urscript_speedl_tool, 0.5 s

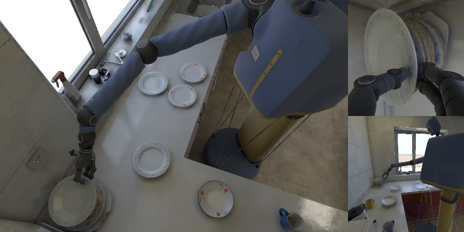R -482 1083 271, -24 78 -58, 30 63 72, 0, tips 0 -5 174, 15 16 178, -15 16 178. Base. Camera 1253, -2 86 51, 100 2 0

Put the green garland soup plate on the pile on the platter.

speedl(in_tool([-0.003, 0.004, -0.008, -0.01, 0.00, 0.00]), a=5)
rq_move(245)
set_thumb([0.000, -0.044, 0.019])
set_index([0.000, 0.044, 0.014])
set_middle([0.000, 0.044, 0.016])
set_base([0.000, 0.000, 0.000])
